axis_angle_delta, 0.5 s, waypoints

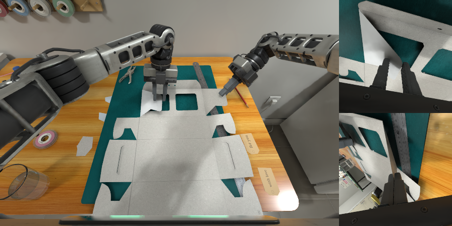R 486 -201 819, -41 63 -66, 10 -69 -72, 0. L 485 38 798, -28 8 -96, 3 -100 -9, 24. Base. Head 0 54. Camera 113 0 1215, 58 0 -81, 0 -100 0

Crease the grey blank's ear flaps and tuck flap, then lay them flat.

right position: 0.0 0.0 0.0; rotation: -0.57 -0.82 -0.01 0.1
left position: -0.8 6.6 4.3; rotation: -0.99 -0.08 -0.13 22.2
base: 0.0 0.0 0.0
